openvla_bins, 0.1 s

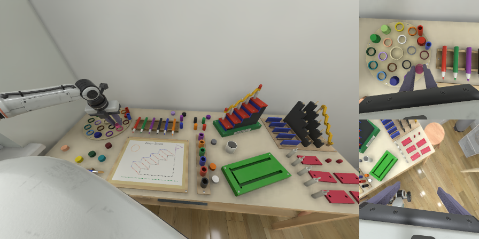R 491 161 74, 12 63 77, 72 47 -50, 128. L -348 20 664, -4 50 87, 99 -10 10, 26. Base. Head 29 43. Camera 1275, 0 -73 -68

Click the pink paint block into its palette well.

128 128 128 128 128 128 255 128 130 130 128 128 128 1 128 128 128 128 128
